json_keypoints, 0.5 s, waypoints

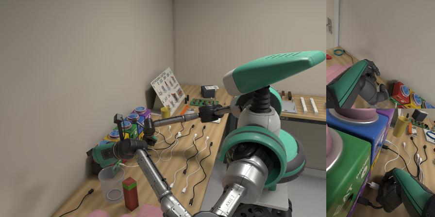R 637 -258 14, 34 22 -92, -5 -97 -25, 0, tips 17 38 106, 20 53 107, 6 45 63, -10 42 56, -22 42 51. L 546 241 357, 50 -73 -46, -76 -63 17, 15, tips 18 -26 107, 17 -68 107, 6 -43 74, -10 -40 67, -21 -39 60. Base. Camera 30 893 895, 34 -84 -43, -93 -36 -4
{"right": {"points": [597.1, -284.3, 124.2, 638.0, -247.9, 16.9, 637.0, -267.2, 11.9], "thumb": [17.1, 38.2, 105.8], "index": [19.8, 53.5, 107.0], "middle": [6.2, 45.1, 62.5], "ring": [-10.3, 42.0, 56.0], "little": [-21.9, 41.5, 51.1]}, "left": {"points": [486.1, 328.4, 412.9, 533.1, 229.7, 360.5, 559.5, 251.6, 354.4], "thumb": [17.6, -25.8, 106.7], "index": [17.3, -68.0, 107.4], "middle": [6.1, -43.4, 74.5], "ring": [-9.8, -40.0, 66.5], "little": [-21.3, -39.0, 59.8]}, "base": [0.0, 0.0, 0.000]}

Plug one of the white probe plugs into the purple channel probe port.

{"right": {"points": [603.4, -283.8, 129.9, 644.3, -247.3, 22.7, 643.4, -266.6, 17.6], "thumb": [19.3, 50.7, 98.6], "index": [21.2, 42.3, 99.8], "middle": [6.2, 44.4, 63.5], "ring": [-10.6, 41.9, 56.0], "little": [-21.4, 41.3, 51.5]}, "left": {"points": [486.5, 328.2, 414.1, 533.2, 229.9, 360.5, 559.5, 251.7, 354.7], "thumb": [17.6, -25.7, 106.7], "index": [17.2, -68.2, 107.2], "middle": [6.1, -42.8, 74.1], "ring": [-9.9, -40.1, 65.8], "little": [-21.2, -39.7, 59.4]}, "base": [0.0, -0.6, 0.000]}
